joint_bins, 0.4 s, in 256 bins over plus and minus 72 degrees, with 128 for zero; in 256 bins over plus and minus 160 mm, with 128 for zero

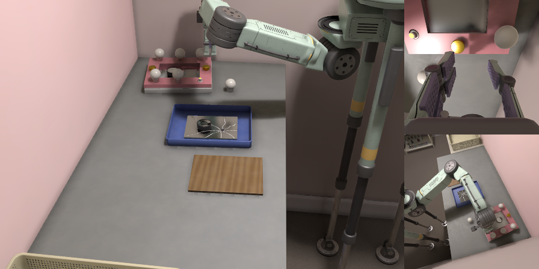R joints -23 109 84 103 -110 -91 -88, 642 -250 118, 1 -1 -100, 13 -99 1, 51. Torso joints 580. Base. Camera 433 1373 860, 12 -81 -57, -99 -14 -2

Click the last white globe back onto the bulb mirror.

103 126 121 159 127 132 122 108 128 128 128 128
